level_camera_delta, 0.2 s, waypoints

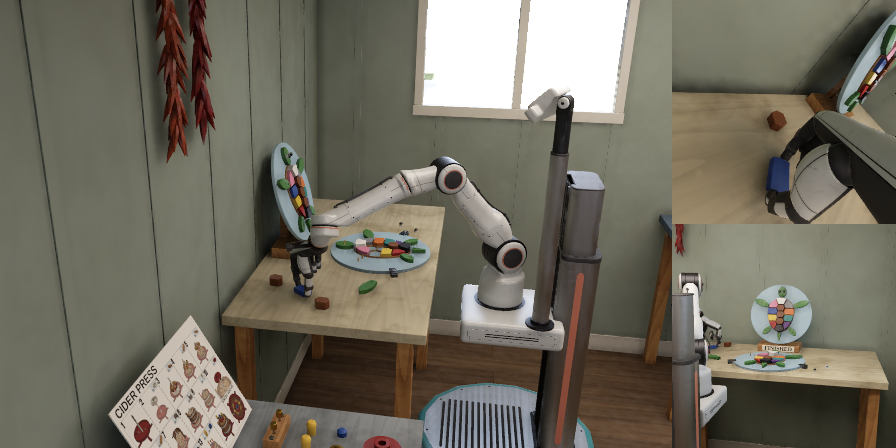R -105 1001 2094, 0 100 0, -42 0 91, 33, tips 22 29 176, 22 103 178, 9 62 99, -14 57 89, -30 56 80. Base. Camera 1032, 0 35 94, 100 -1 0

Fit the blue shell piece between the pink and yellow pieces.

R501474501500501500486t501518497i502482497m500500496r500501496l500501497 B500501500
